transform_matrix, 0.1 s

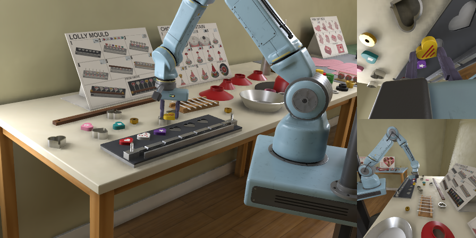R 502 -129 840, 0 0 -100, -98 -20 0, 38. Base. Camera 145 1149 1303, 22 -91 -34, -96 -26 7
matrix: 0.203 -0.979 0.000 0.502 -0.979 -0.203 -0.001 -0.129 0.001 0.001 -1.000 0.840; gripper: 0.038
base: 0.000 0.000 0.000

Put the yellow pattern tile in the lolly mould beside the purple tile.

matrix: 0.190 -0.982 0.000 0.480 -0.982 -0.190 -0.001 -0.113 0.001 0.001 -1.000 0.830; gripper: 0.030
